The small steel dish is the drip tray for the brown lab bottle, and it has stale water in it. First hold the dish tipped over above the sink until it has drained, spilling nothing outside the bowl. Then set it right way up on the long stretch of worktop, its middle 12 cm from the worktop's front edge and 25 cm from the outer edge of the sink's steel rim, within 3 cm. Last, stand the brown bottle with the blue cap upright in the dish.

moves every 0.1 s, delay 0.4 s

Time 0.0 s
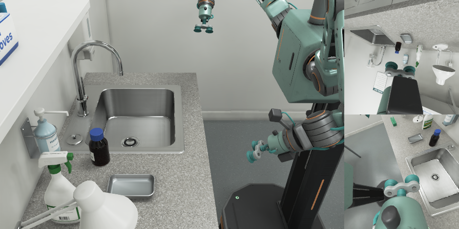C535 R531617568490571430401497511040e585576665 L553641410432566532455498411040e596545429

hold
L497502501498501500500
L491506503495502499500
L483510506490503497500
L476514509486504497500
L472516511483505497500
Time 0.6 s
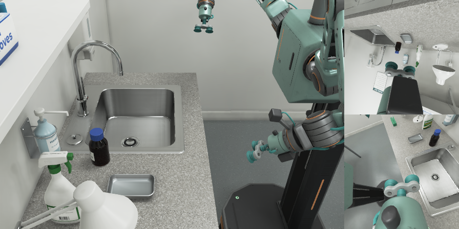C535 R531617568490571430401497511040e585576665 L553641410432566532455498411040e596545429

L471517511482505496500
L472517510483505496500
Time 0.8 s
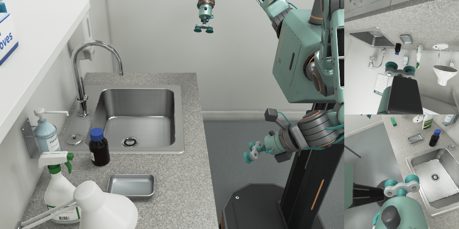C535 R531617568490571430401497511040e585576665 L550643411434569530453494412040e593545431

L473517510483505496500
L472517510482505497500e465515543
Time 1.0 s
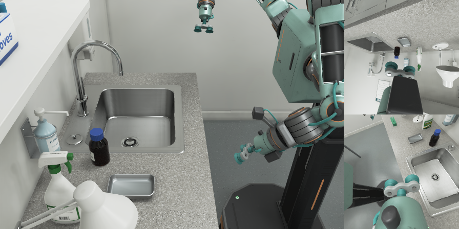C535 R531617568490571430401497511040e585576665 L544646413437573524450485415040e587546435

L472517510482505497500e467518546
L471518510483505496500e470521546
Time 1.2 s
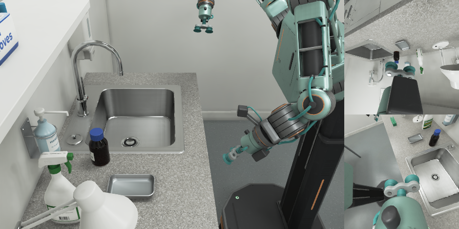C535 R531617568490571430401497511040e585576665 L538650415440578517446476419040e579547443

L469518510484506495500
L468520511485507494500
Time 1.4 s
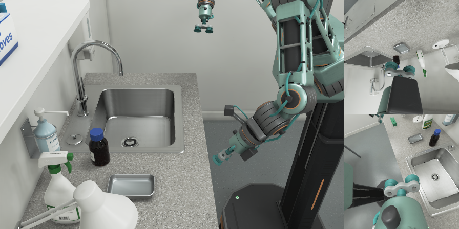C535 R531617568490571430401497511040e585576665 L532654417443581509442467425040e572549451

L466523513486509493500
L463525513488510492500
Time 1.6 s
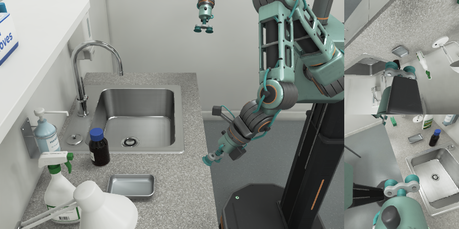C535 R531617568490571430401497511040e585576665 L526658420445584500438460433040e564553460

L462526513491511490500
L463527514495512488500e482531511
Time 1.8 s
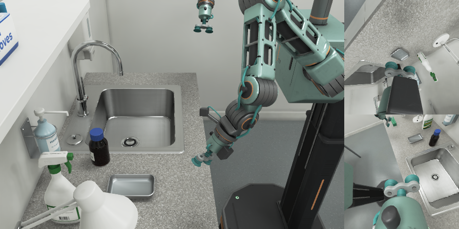C535 R531617568490571430401497511040e585576665 L519662422449585493433455441040e558558470

L464526513498513487500e483530500
L466526512500513487500e484530491
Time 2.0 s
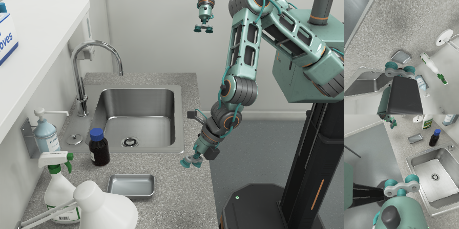C535 R531617568490571430401497511040e585576665 L511667425453587489426454451040e553564478

L467525511501512487500e485530484
L467525511502512487500e486532480
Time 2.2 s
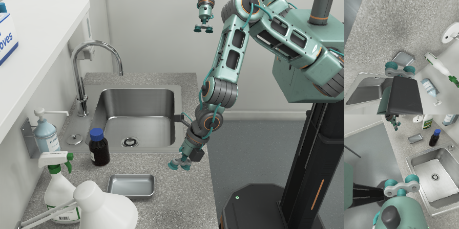C535 R531617568490571430401497511040e585576665 L503673428459590487419458460040e549571483

L467525511502512487500
L467526512502512487500
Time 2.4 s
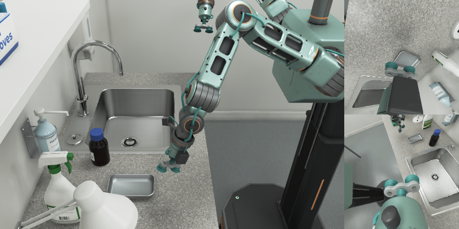C535 R531617568490571430401497511040e585576665 L495679431467594490411466469040e545578483

L467525512502512488500
L473521509501511490500
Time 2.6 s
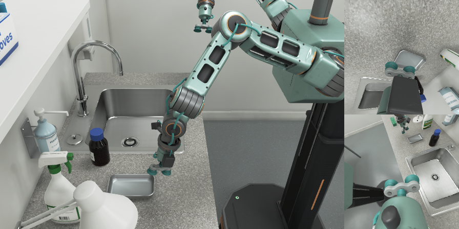C535 R531617568490571430401497511040e585576665 L487685434476597494406476476040e542584480

L482514506501508493500
L490507503501504497500
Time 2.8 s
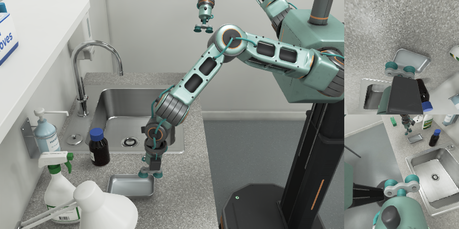C535 R531617568490571430401497511040e585576665 L480690436486599497402486485040e539592474

hold
hold
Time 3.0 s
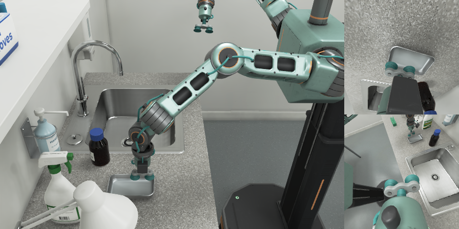C535 R531617568490571430401497511040e585576665 L473696439495600499400495493040e537602466

hold
L499501501
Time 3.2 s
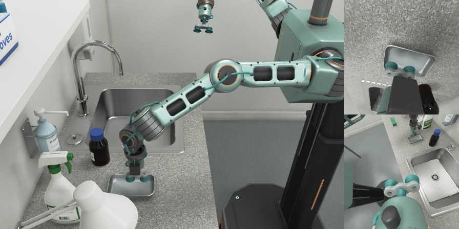C535 R531617568490571430401497511040e585576665 L470698440500600500400500498040e537611460

L498506501
L498513502500499500500
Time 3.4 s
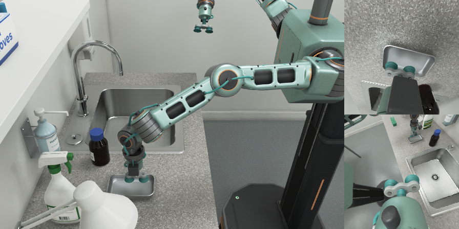C535 R531617568490571430401497511040e585576665 L470699440500600500400500498040e537613458

L499521503
L499526503
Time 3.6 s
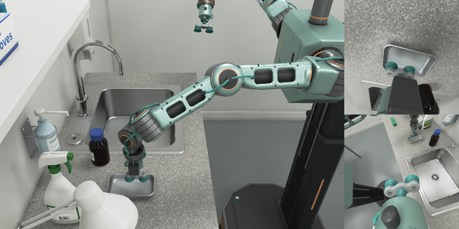C535 R531617568490571430401497511040e585576665 L469698440500600500400500498040e537613458

L499522502
L499515500
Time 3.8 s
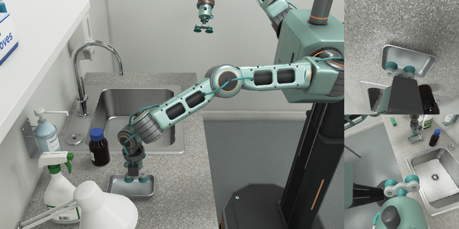C535 R531617568490571430401497511040e585576665 L469700440500600500400500498040e537614458

L500510500
L500508500
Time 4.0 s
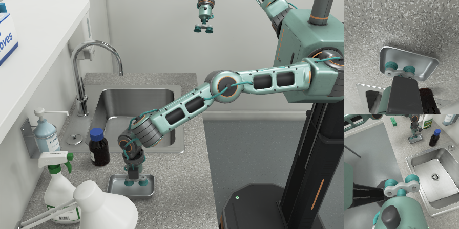C535 R531617568490571430401497511040e585576665 L469705441500600500400500497040e537618457

L500504500
hold
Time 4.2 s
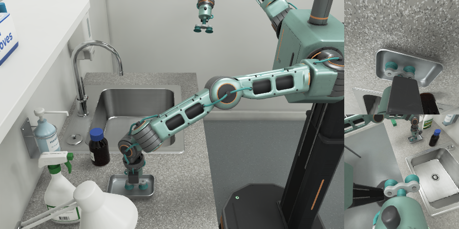C535 R531617568490571430401497511040e585576665 L468710441500600500400500497040e537623456

L500501500500500500460
hold
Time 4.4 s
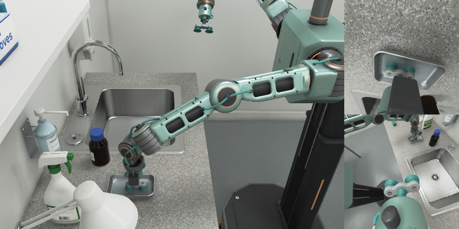C535 R531617568490571430401497511040e585576665 L468712441500600500400500498040e537625456

hold
L500500500
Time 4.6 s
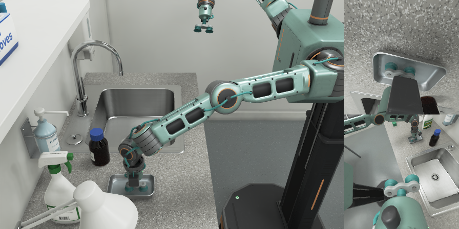C535 R531617568490571430401497511040e585576665 L468712441500600500400500497040e537626455

hold
hold
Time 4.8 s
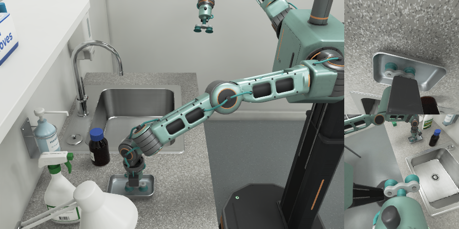C535 R531617568490571430401497511040e585576665 L468712441500600500400500497040e537626455

hold
hold
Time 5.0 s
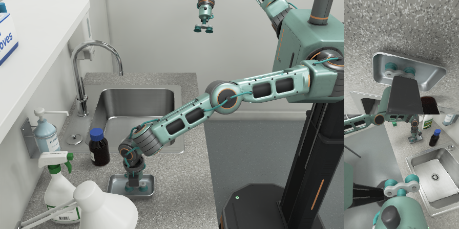C535 R531617568490571430401497511040e585576665 L468712441500600500400500497000e537626455

hold
hold
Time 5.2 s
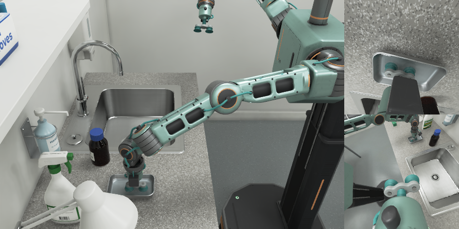C535 R531617568490571430401497511040e585576665 L468712441500600500400500497000e537626455

L500496500
L500491502
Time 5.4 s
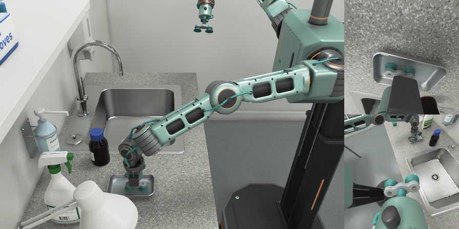C535 R531617568490571430401497511040e585576665 L468712441500600500400500497000e537627455

L500483505
L501477510e497479512
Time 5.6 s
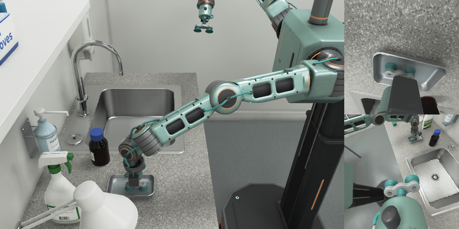C535 R531617568490571430401497511040e585576665 L468712441500600500400500497000e537627455

L502476518
L503479526
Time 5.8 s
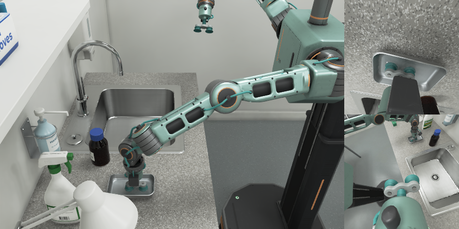C535 R531617568490571430401497511040e585576665 L468711441500600500400500497000e537626455

L504485536
L504491544
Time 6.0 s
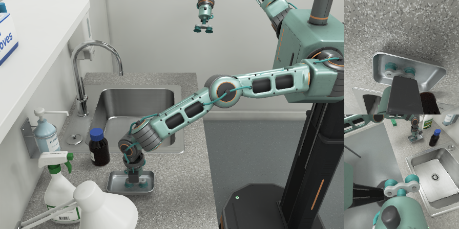C535 R531617568490571430401497511040e585576665 L468708443500600500400500497000e537622457

L505494550500499500500
L504494553
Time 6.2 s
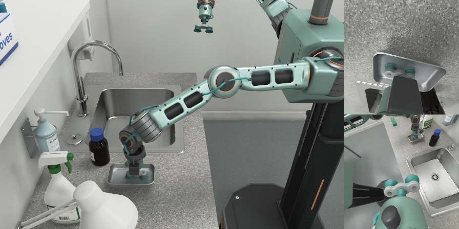C535 R531617568490571430401497511040e585576665 L469703447500600500400500498000e536617461

L503494553
L501495553
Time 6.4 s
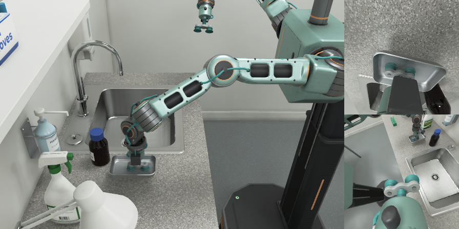C535 R531617568490571430401497511040e585576665 L470700456500600500400500498000e536612468

L498495554
L497495554e504505523
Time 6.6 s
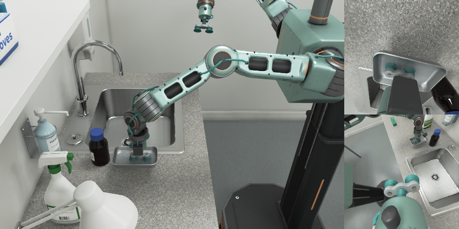C535 R531617568490571430401497511040e585576665 L471699467500600500400500497000e536608476

L495495554e503509519
L494495553e502512514
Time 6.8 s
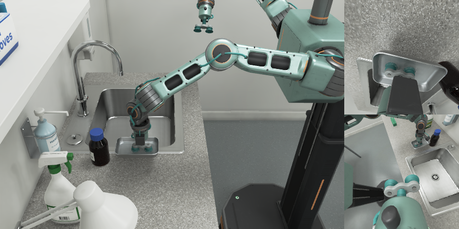C535 R531617568490571430401497511040e585576665 L471698479500600500400500497000e537606484

L494495549e500517511
L494496544
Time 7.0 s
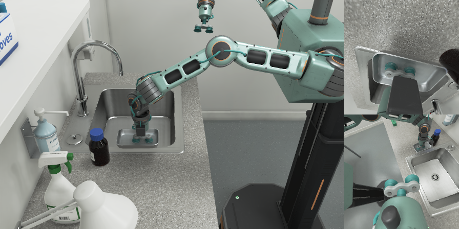C535 R531617568490571430401497511040e585576665 L471697491500600500400500497000e538605489

L494497537
L495498529
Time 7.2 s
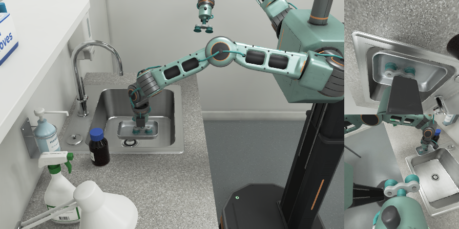C535 R531617568490571430401497511040e585576665 L470696503500600500400500497000e539607493

L497498519
L499498511
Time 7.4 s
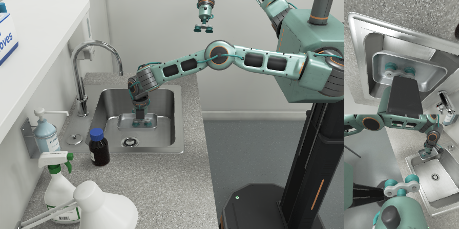C535 R531617568490571430401497511040e585576665 L468695513500600500400500497000e539611496

L500499505
hold
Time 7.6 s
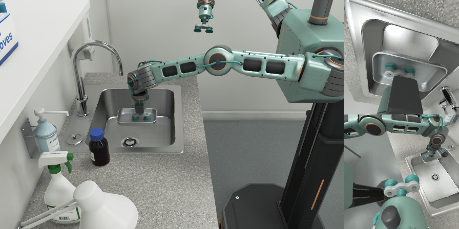C535 R531617568490571430401497511040e585576665 L467694521501600500400501497000e539616497

hold
hold
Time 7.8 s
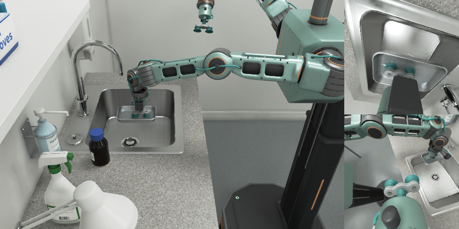C535 R531617568490571430401497511040e585576665 L467694524500600501400500496000e539620497

hold
L500499500
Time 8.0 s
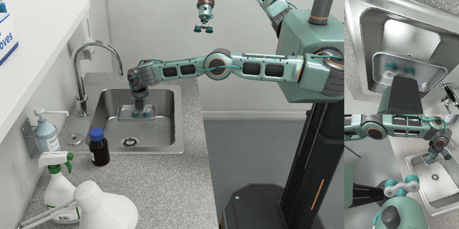C535 R531617568490571430401497511040e585576665 L467694525500600501400500497000e539620498

hold
hold
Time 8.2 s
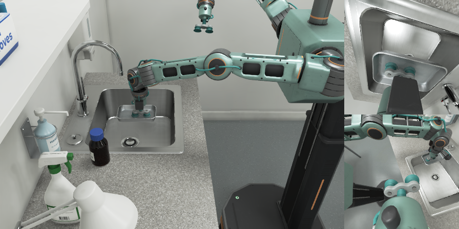C535 R531617568490571430401497511040e585576665 L467694525500600501400500497000e539620498

hold
L500499500499500500500
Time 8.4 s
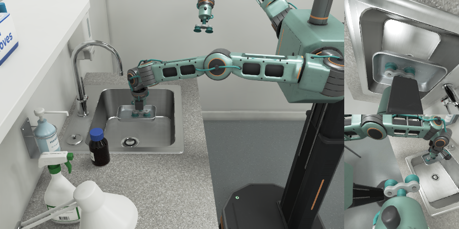C535 R531617568490571430401497511040e585576665 L467694525500600501400500497000e539620498

hold
hold
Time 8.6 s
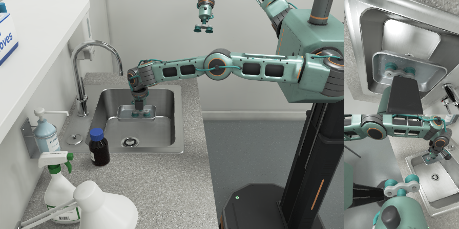C535 R531617568490571430401497511040e585576665 L467694525500600501400500497000e539620498

L500500500
hold
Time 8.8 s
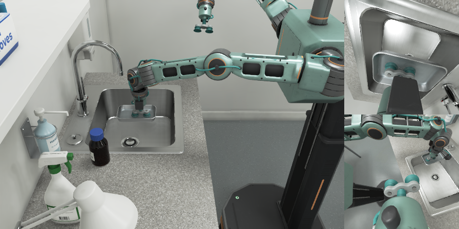C535 R531617568490571430401497511040e585576665 L467694525500600501400500496000e539620498

hold
hold
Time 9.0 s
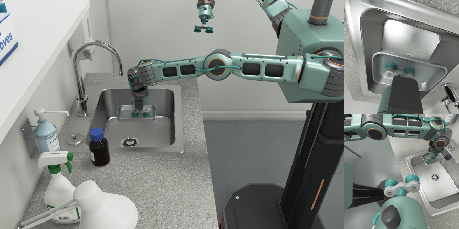C535 R531617568490571430401497511040e585576665 L467694525500600500400500497000e539621498

hold
hold
